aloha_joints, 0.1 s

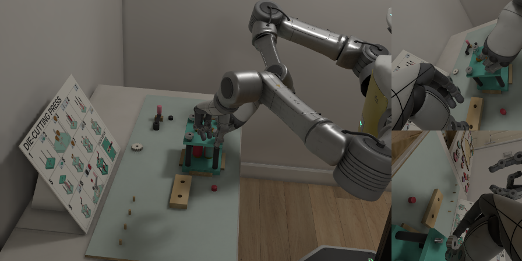R joints 100 39 -93 128 34 -70 46, 579 74 161, 64 -23 -73, 35 94 1, 11, tips 15 31 134, 16 69 135, 7 48 68, -11 47 60. L joints 88 83 -67 120 103 -57 10, 594 237 232, 0 0 -100, -65 76 0, 31, tips 15 -27 134, 26 -74 135, 7 -74 135, -11 -43 71. Torso joints 586. Base. Camera 561 1414 958, 6 -86 -51, -99 -10 5
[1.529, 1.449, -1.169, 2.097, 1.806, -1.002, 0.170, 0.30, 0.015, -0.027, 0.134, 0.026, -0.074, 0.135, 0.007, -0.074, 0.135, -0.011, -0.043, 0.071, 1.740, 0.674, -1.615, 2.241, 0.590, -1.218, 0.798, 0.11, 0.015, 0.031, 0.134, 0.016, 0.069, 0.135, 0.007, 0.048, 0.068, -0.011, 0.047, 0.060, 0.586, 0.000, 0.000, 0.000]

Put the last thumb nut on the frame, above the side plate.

[1.529, 1.449, -1.169, 2.098, 1.806, -1.002, 0.171, 0.30, 0.014, -0.027, 0.134, 0.026, -0.074, 0.135, 0.007, -0.075, 0.135, -0.011, -0.043, 0.071, 1.733, 0.668, -1.620, 2.241, 0.572, -1.219, 0.798, 0.00, 0.015, 0.051, 0.128, 0.020, 0.049, 0.129, 0.007, 0.048, 0.068, -0.011, 0.047, 0.060, 0.586, 0.000, 0.000, 0.000]
